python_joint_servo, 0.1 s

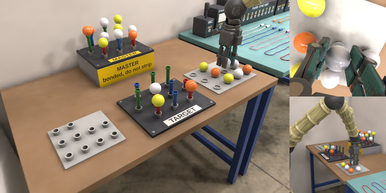R joints 161 48 -5 121 -62 -49 43, 571 -474 55, 1 0 -100, -29 -96 0, 40. Torso joints 508. Camera 257 476 514, 54 -63 -56, -78 -63 -4
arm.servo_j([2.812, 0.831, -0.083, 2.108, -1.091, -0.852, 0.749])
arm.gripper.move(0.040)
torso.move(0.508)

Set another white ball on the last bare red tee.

arm.servo_j([2.857, 0.809, -0.040, 2.108, -1.032, -0.919, 0.746])
arm.gripper.move(0.032)
